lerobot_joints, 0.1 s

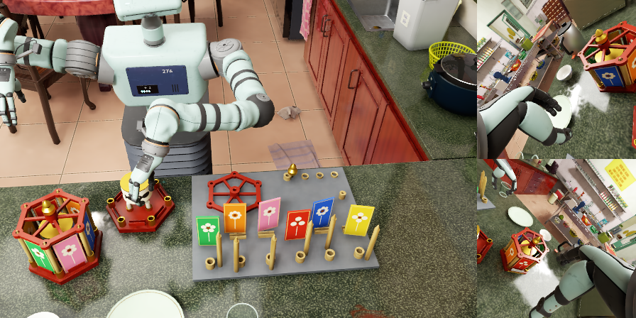R joints 146 117 -93 130 -113 104 -170, 387 -340 354, 0 0 -100, 100 0 0, 81, tips 13 -10 103, 18 89 104, 3 90 105. L joints 96 36 -53 84 96 -94 61, 599 -11 236, -2 1 -100, -84 55 2, 33, tips 13 -17 104, 18 -62 105, 4 -64 105. Torso joints 175. Base. Camera 1349 159 1036, -73 6 -68, 8 100 0
{"right_j1.pos": 145.8, "right_j2.pos": 117.1, "right_j3.pos": -93.4, "right_j4.pos": 129.5, "right_j5.pos": -112.9, "right_j6.pos": 104.5, "right_j7.pos": -170.3, "right_grip.pos": 100, "right_thumb_x.pos": 12.6, "right_thumb_y.pos": -10.3, "right_thumb_z.pos": 103.3, "right_index_x.pos": 17.8, "right_index_y.pos": 89.0, "right_index_z.pos": 104.3, "right_middle_x.pos": 3.4, "right_middle_y.pos": 89.6, "right_middle_z.pos": 105.3, "left_j1.pos": 96.4, "left_j2.pos": 36.3, "left_j3.pos": -53.3, "left_j4.pos": 84.3, "left_j5.pos": 96.0, "left_j6.pos": -93.6, "left_j7.pos": 61.0, "left_grip.pos": 41, "left_thumb_x.pos": 12.7, "left_thumb_y.pos": -17.4, "left_thumb_z.pos": 104.2, "left_index_x.pos": 17.5, "left_index_y.pos": -62.5, "left_index_z.pos": 105.2, "left_middle_x.pos": 3.6, "left_middle_y.pos": -63.6, "left_middle_z.pos": 105.2, "t1.pos": 175.0, "forward.pos": 0.0, "left.pos": 0.0, "turn_left.pos": 0.0}

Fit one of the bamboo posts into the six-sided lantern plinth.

{"right_j1.pos": 145.8, "right_j2.pos": 117.2, "right_j3.pos": -93.4, "right_j4.pos": 129.5, "right_j5.pos": -112.9, "right_j6.pos": 104.5, "right_j7.pos": -170.4, "right_grip.pos": 100, "right_thumb_x.pos": 12.6, "right_thumb_y.pos": -10.3, "right_thumb_z.pos": 103.3, "right_index_x.pos": 17.8, "right_index_y.pos": 89.0, "right_index_z.pos": 104.3, "right_middle_x.pos": 3.4, "right_middle_y.pos": 89.6, "right_middle_z.pos": 105.3, "left_j1.pos": 92.7, "left_j2.pos": 41.0, "left_j3.pos": -50.8, "left_j4.pos": 83.8, "left_j5.pos": 97.3, "left_j6.pos": -91.8, "left_j7.pos": 52.8, "left_grip.pos": 43, "left_thumb_x.pos": 12.6, "left_thumb_y.pos": -15.8, "left_thumb_z.pos": 104.2, "left_index_x.pos": 18.5, "left_index_y.pos": -63.1, "left_index_z.pos": 105.2, "left_middle_x.pos": 3.6, "left_middle_y.pos": -62.9, "left_middle_z.pos": 105.2, "t1.pos": 175.0, "forward.pos": 0.2, "left.pos": 0.0, "turn_left.pos": 0.0}
